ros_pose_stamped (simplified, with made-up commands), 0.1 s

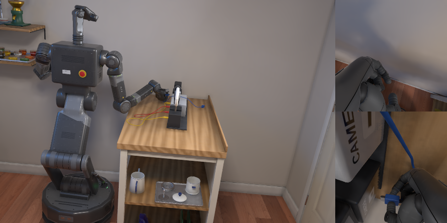R 444 -565 54, 90 -44 -1, 0 2 -100, 0, tips 16 36 106, 18 58 111, 6 45 63, -10 43 56, -22 41 51. L 446 103 162, -1 -54 -84, -66 -63 41, 10, tips 17 -29 106, 17 -65 108, 6 -43 74, -10 -40 66, -22 -39 60. Base. Camera -1966 -690 812, 94 4 -35, 8 -99 9
right_pose: {position: {x: 0.4441, y: -0.5650, z: 0.0538}, orientation: {x: -0.371, y: 0.608, z: -0.592, w: 0.377}}
right_gripper: {position: 0.0002}
right_thumb: {thumb_x: 0.0157, thumb_y: 0.0363, thumb_z: 0.1063}
right_index: {index_x: 0.0180, index_y: 0.0580, index_z: 0.1106}
right_middle: {middle_x: 0.0062, middle_y: 0.0450, middle_z: 0.0625}
right_ring: {ring_x: -0.0098, ring_y: 0.0432, ring_z: 0.0557}
right_little: {little_x: -0.0219, little_y: 0.0414, little_z: 0.0508}
left_pose: {position: {x: 0.4456, y: 0.1025, z: 0.1616}, orientation: {x: 0.899, y: -0.339, z: 0.095, w: 0.263}}
left_gripper: {position: 0.0102}
left_thumb: {thumb_x: 0.0172, thumb_y: -0.0290, thumb_z: 0.1062}
left_index: {index_x: 0.0175, index_y: -0.0650, index_z: 0.1079}
left_middle: {middle_x: 0.0061, middle_y: -0.0433, middle_z: 0.0739}
left_ring: {ring_x: -0.0100, ring_y: -0.0401, ring_z: 0.0659}
left_little: {little_x: -0.0216, little_y: -0.0386, little_z: 0.0597}
base: {forward: 0.0000, left: 0.0000, turn_left: 0.000}

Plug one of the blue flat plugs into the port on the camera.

right_pose: {position: {x: 0.4426, y: -0.5721, z: 0.0562}, orientation: {x: -0.351, y: 0.641, z: -0.577, w: 0.365}}
right_gripper: {position: 0.0000}
right_thumb: {thumb_x: 0.0216, thumb_y: 0.0617, thumb_z: 0.0874}
right_index: {index_x: 0.0252, index_y: 0.0304, index_z: 0.0879}
right_middle: {middle_x: 0.0062, middle_y: 0.0450, middle_z: 0.0624}
right_ring: {ring_x: -0.0099, ring_y: 0.0434, ring_z: 0.0556}
right_little: {little_x: -0.0216, little_y: 0.0414, little_z: 0.0507}
left_pose: {position: {x: 0.4457, y: 0.1026, z: 0.1616}, orientation: {x: 0.899, y: -0.339, z: 0.095, w: 0.262}}
left_gripper: {position: 0.0104}
left_thumb: {thumb_x: 0.0169, thumb_y: -0.0290, thumb_z: 0.1057}
left_index: {index_x: 0.0174, index_y: -0.0647, index_z: 0.1078}
left_middle: {middle_x: 0.0057, middle_y: -0.0435, middle_z: 0.0737}
left_ring: {ring_x: -0.0101, ring_y: -0.0400, ring_z: 0.0654}
left_little: {little_x: -0.0214, little_y: -0.0386, little_z: 0.0597}
base: {forward: -0.0002, left: 0.0000, turn_left: 0.000}
